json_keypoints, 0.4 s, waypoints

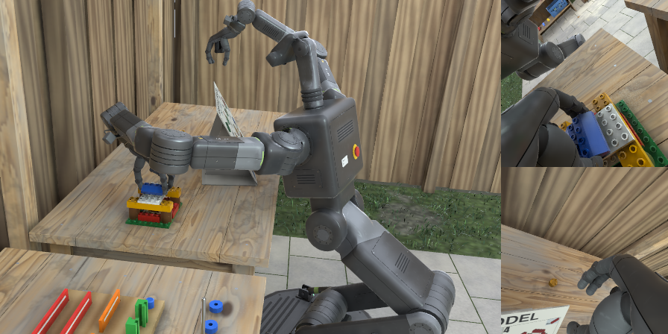R 603 -261 352, 0 0 -100, 100 0 0, 44, tips 15 17 124, 24 76 125, 6 76 126, -10 40 66, -22 40 59. L 429 362 95, 0 0 -100, 94 34 0, 58, tips 15 -16 124, 23 -90 128, 6 -88 125, -10 -43 56, -22 -42 51. Base. Camera -426 1409 724, 42 -82 -38, -88 -48 6
{"right": {"points": [602.5, -261.0, 471.7, 570.5, -260.4, 351.7, 634.8, -260.7, 351.8], "thumb": [14.6, 16.8, 123.9], "index": [23.6, 76.2, 125.4], "middle": [5.8, 76.0, 125.6], "ring": [-9.7, 40.1, 66.0], "little": [-21.6, 39.5, 59.2]}, "left": {"points": [429.4, 362.0, 214.7, 465.8, 375.5, 94.6, 392.3, 349.1, 94.7], "thumb": [15.2, -15.9, 124.0], "index": [23.1, -89.7, 128.1], "middle": [5.9, -88.1, 125.2], "ring": [-9.8, -43.1, 56.1], "little": [-22.1, -42.1, 50.9]}, "base": [0.0, 0.0, 0.000]}

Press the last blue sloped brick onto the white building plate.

{"right": {"points": [602.2, -260.6, 472.0, 570.5, -260.1, 352.0, 634.3, -260.4, 352.1], "thumb": [14.7, 16.9, 123.9], "index": [23.6, 75.8, 125.3], "ring": [-9.8, 40.1, 66.1], "little": [-21.3, 39.5, 58.6]}, "left": {"points": [428.9, 361.9, 206.0, 458.5, 372.8, 86.0, 398.8, 351.4, 86.1], "thumb": [16.2, -45.0, 116.9], "index": [22.9, -83.4, 128.2], "middle": [5.7, -65.4, 120.4], "ring": [-9.9, -43.3, 56.0], "little": [-21.7, -42.1, 50.9]}}
